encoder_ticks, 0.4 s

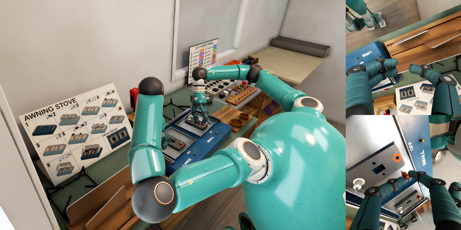R joints 121 46 -76 87 -57 85 79, 461 14 112, -37 26 -89, -90 14 41, 47, tips 0 -4 139, 12 18 147, -12 102 130. L joints 144 120 -83 125 -62 109 115, 331 392 224, 0 0 -100, 25 97 0, 20, tips 0 19 129, 12 -18 131, -12 -18 131. Torso joints 348. Base. Camera -137 725 752, 62 -56 -55, -64 -76 5
3423,2573,1186,3038,1401,3020,2943,47,0,-4,139,12,18,147,-12,102,130,3685,3411,1099,3472,1341,3292,3358,20,0,19,129,12,-18,131,-12,-18,131,348,0,0,2048

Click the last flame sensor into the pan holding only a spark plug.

3374,2627,1209,3048,1438,3027,2889,43,0,-2,138,12,14,146,-12,103,129,3685,3411,1099,3472,1341,3292,3357,21,0,19,129,12,-19,131,-12,-19,131,348,0,0,2048
